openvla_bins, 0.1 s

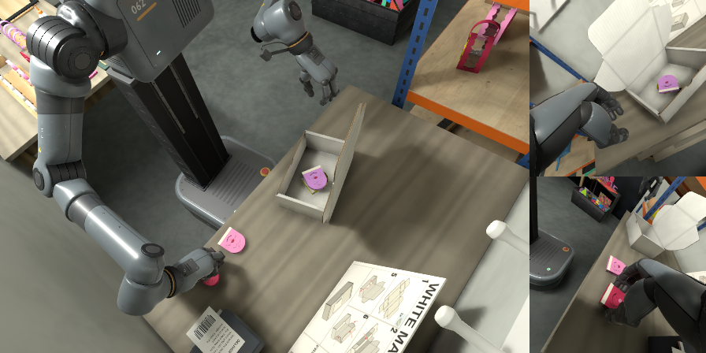R -152 239 854, 14 47 87, 73 -64 23, 41, tips 17 18 123, 26 77 124, 6 76 124, -13 42 57. L 145 -220 913, 14 48 87, -78 -49 40, 25, tips 17 -26 123, 25 -68 124, 6 -67 125, -13 -40 67. Base. Camera 869, -15 -47 -87

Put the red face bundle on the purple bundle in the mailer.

127 125 121 128 128 128 70 128 127 128 128 128 128 128 129 128 128 128 128 128 128 128 128 128 128 67 128 128 128 128 128 128 128 128 128 128 128 128 128 128 128
